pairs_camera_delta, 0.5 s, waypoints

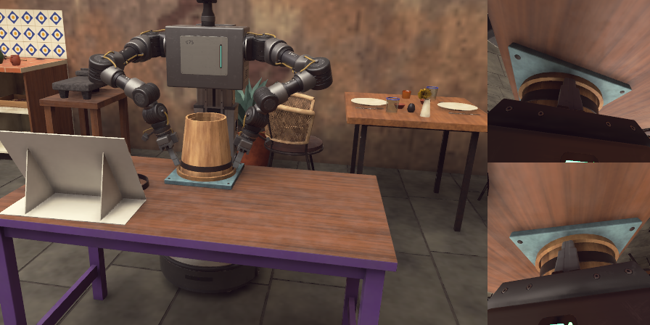R -266 -2 1795, 35 89 29, 5 -33 94, 0. L -30 8 1789, -38 87 32, -4 33 -94, 0. Base. Camera 1380, 2 -95 -33

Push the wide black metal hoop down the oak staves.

R: position x=+4 y=-5 z=-2 | L: position x=-4 y=-5 z=-2 rotation rx=-0.1 ry=+0.0 rz=+0.0 grip=+1 | base forward=+0 left=+0 turn_left=+0.0
